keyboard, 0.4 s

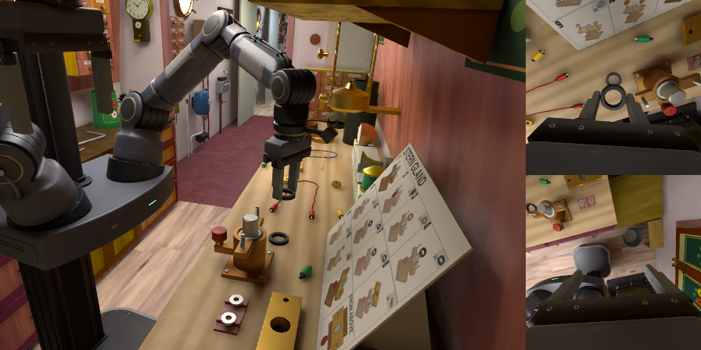R -238 104 431, 0 100 0, -36 0 -93, 110. L 63 321 697, -1 100 0, -63 0 -78, 45. Base. Camera 453, 2 38 92, 100 -4 0

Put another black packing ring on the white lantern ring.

L> a54 r18 s74 x1
